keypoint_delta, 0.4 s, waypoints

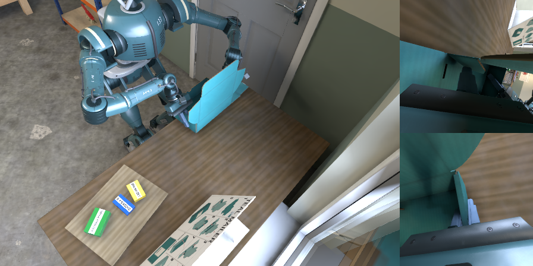R -2 957 708, 43 81 -39, -69 1 -73, 9. L 150 948 840, -21 66 -72, -48 -71 -52, 0. Base. Camera 986, 4 82 57, 100 -5 0

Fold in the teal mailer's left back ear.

R499508501496498490508498503 L520459550500502500500502500 B500500500
